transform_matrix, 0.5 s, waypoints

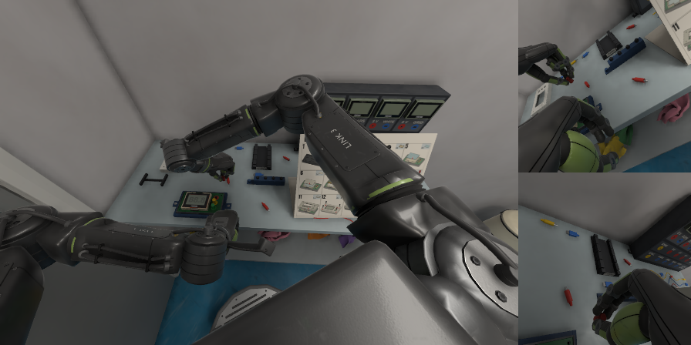R 505 -81 112, -1 -4 -100, 48 -88 3, 3, tips 16 37 125, 24 53 125, 6 57 125, -10 43 56, -22 42 51. L 292 -43 99, -1 0 -100, -92 39 1, 19, tips 15 -30 125, 24 -64 125, 6 -63 125, -10 -40 66, -22 -39 59. Base. Head -25 49. Camera 94 -33 595, 59 -27 -76, -42 -91 0
right matrix: 0.878 0.478 -0.005 0.505 0.478 -0.878 -0.038 -0.081 -0.023 0.031 -0.999 0.112; gripper: 0.003; thumb: 0.016 0.037 0.125; index: 0.024 0.053 0.125; middle: 0.006 0.057 0.125; ring: -0.010 0.043 0.056; little: -0.022 0.042 0.051
left matrix: -0.387 -0.922 -0.009 0.292 -0.922 0.387 -0.004 -0.043 0.008 0.007 -1.000 0.099; gripper: 0.019; thumb: 0.015 -0.030 0.125; index: 0.024 -0.064 0.125; middle: 0.006 -0.063 0.125; ring: -0.010 -0.040 0.066; little: -0.022 -0.039 0.059
base: 0.000 0.000 0.000
head: -0.436 0.864

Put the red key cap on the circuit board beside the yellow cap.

right matrix: 0.971 0.239 -0.009 0.495 0.238 -0.970 -0.042 -0.045 -0.019 0.039 -0.999 0.059; gripper: 0.000; thumb: 0.015 0.049 0.121; index: 0.023 0.052 0.124; middle: 0.006 0.047 0.121; ring: -0.011 0.042 0.056; little: -0.021 0.041 0.052
left matrix: -0.388 -0.922 -0.009 0.292 -0.922 0.388 -0.005 -0.042 0.008 0.007 -1.000 0.100; thumb: 0.015 -0.029 0.125; ring: -0.010 -0.040 0.065; little: -0.021 -0.040 0.059
head: -0.434 0.863
